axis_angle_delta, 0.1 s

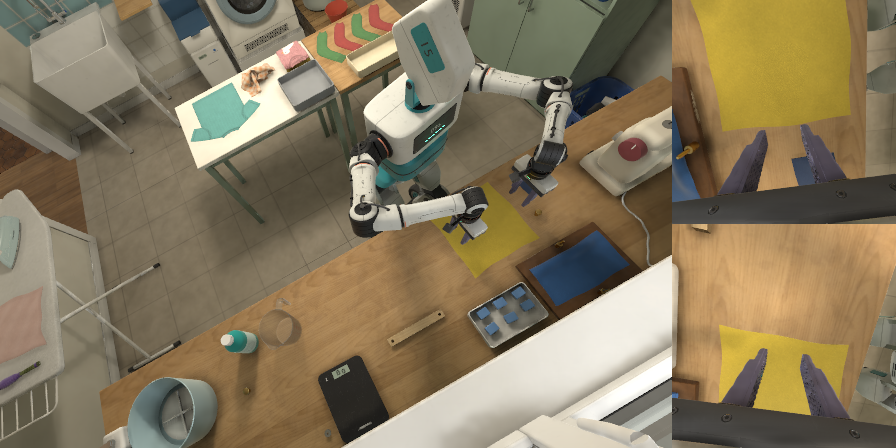R 442 -179 119, 0 0 -100, -98 18 0, 49. L 487 69 119, 0 0 -100, -98 18 0, 49. Base. Camera 611 -614 1230, -41 12 -90, 63 75 -18

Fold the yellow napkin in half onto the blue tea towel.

right position: 0.0 0.0 -0.6; rotation: -0.33 0.26 -0.91 0.1
left position: 0.1 0.1 -0.6
base: 0.0 0.0 0.0
